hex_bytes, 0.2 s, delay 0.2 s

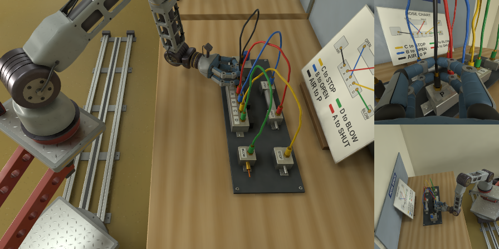R 182 733 803, 87 1 -49, -49 2 -87, 2, tips 19 -10 142, 18 8 142, -18 13 143, -18 -12 143. Base. Camera 828, 0 78 62, 100 0 0

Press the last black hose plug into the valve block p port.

8647F980B800800800FFF800800800800800800800800800800800800800800800
